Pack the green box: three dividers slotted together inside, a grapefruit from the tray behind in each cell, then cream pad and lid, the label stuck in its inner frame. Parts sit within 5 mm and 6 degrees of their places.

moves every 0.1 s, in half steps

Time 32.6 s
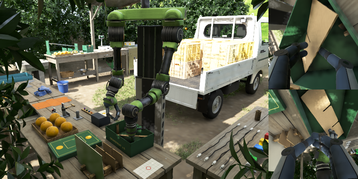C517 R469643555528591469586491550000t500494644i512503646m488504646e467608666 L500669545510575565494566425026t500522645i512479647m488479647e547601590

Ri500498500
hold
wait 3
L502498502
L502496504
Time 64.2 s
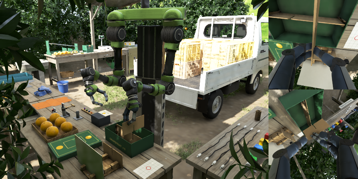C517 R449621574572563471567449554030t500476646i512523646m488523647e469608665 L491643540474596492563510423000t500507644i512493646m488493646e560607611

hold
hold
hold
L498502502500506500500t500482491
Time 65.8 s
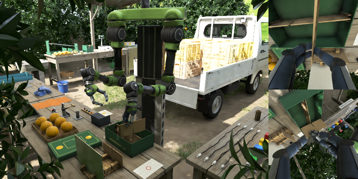C517 R449621574572563471567449554030t500476646i512523646m488523647e469608665 L489648541473596497547511413000t500507645i512493646m488493646e562607612

L504512498500486500500
L506512496500484500500
L506510496500486500500
L506510496500486500500
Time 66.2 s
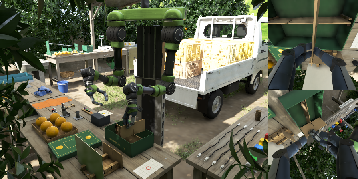C517 R449621574572563471567449554030t500476646i512523646m488523647e469608665 L490650540473596495555511417000t500507645i512493646m488493646e561607612

L504510498500486500500
L504514498500486500500
L504518498500488500500
L504532500500490500500
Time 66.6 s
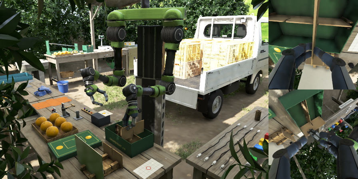C517 R449621574572563471567449554030t500476646i512523646m488523647e469608665 L490653540474596493561511422000t500507645i512493646m488493646e561607612

L502546500
L502558502
L502562502
L502560502
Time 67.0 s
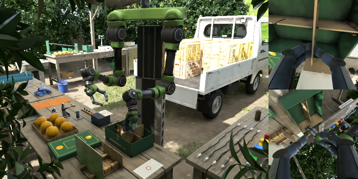C517 R449621574572563471567449554030t500476646i512523646m488523647e469608665 L490661540474596492563511423000t500507645i512493646m488493646e561607612

L502556502
L502544502
L502532502
L502518500
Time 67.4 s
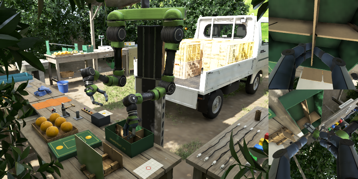C517 R449621574572563471567449554030t500476646i512523646m488523647e469608665 L490669540474596492563511423000t500507645i512493646m488493646e561607612

hold
hold
hold
hold
R506512478498500502500 Lt500486493i500513494m500512494
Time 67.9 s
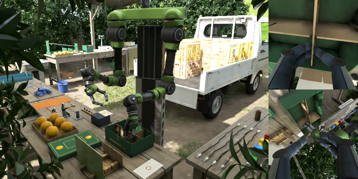C517 R449621574572563471567449554030t500476646i512523646m488523647e469608664 L490670540474596492563511423000t500507645i512493646m488493646e561607612

R510528452496498504500 Lt500495498i500504498m500504498
R518546416492496508500 Lt500501500i500499500m500499500
R524556388490496512500 L500500502t500502500i500498500m500498500
R527564368486496516500 L500482502t500503500i500497500m500497500
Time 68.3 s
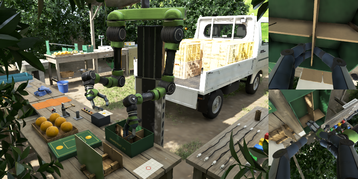C517 R451628563570565471567453557030t500476646i512523646m488523647e466608660 L490670540474596492563511423001t500509645i512491646m488491646e561607612

R529566356484494518500 L502460502t500504500i500496500m500496500
R531568354480494522500 L502446502t500513500i500488500m500488500
R531568354478492524500 L502446502t500513500i500488500m500488500
R531572356476494526500 L502462502
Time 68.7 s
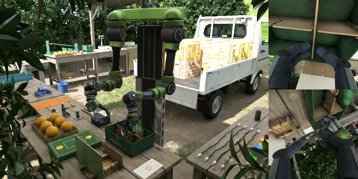C517 R456639539564569467569466564030t500476646i512523646m488523647e462607649 L490663540474596492563511423021t500520645i512481646m488482646e561607612

R531576358476492526500
R529582370476494526500
R524586388478494524500
R518582422482496520500
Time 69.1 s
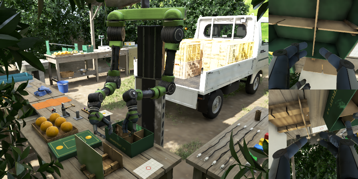C517 R460653516556573461570484570030t500476646i512523646m488523647e461603635 L490661540474596492563511423029t500524645i512477646m488477646e561607612

R512568454488496514500
R506544482492498508500
hold
hold
